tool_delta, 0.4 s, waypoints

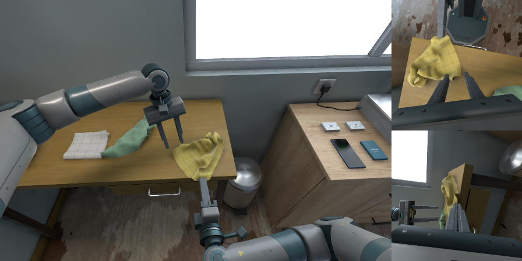R 26 637 307, -10 25 96, 2 97 -24, 2. L -83 575 444, 15 97 -17, -92 7 -40, 47. Base. Head -3 49. Camera 1488, 0 75 66, 100 0 0

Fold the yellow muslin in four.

R521488469482487502498 L500500500 B500500500
